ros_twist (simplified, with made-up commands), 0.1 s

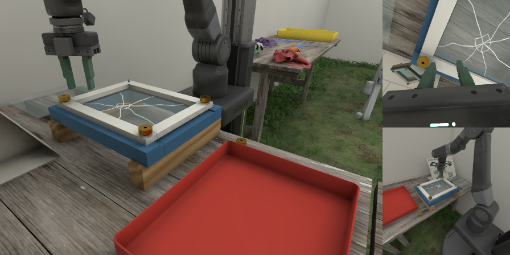R 584 -64 151, -1 1 -100, -50 87 1, 40. Base. Camera 905 496 336, -73 -51 -46, -58 82 1

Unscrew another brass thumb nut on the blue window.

twist: {linear: {x: 0.086, y: -0.155, z: -0.071}, angular: {x: -0.04, y: 0.02, z: -1.03}}
gripper: {position: 0.040}
cmd_vel: {linear: {x: 0.000, y: 0.000}, angular: {z: 0.00}}
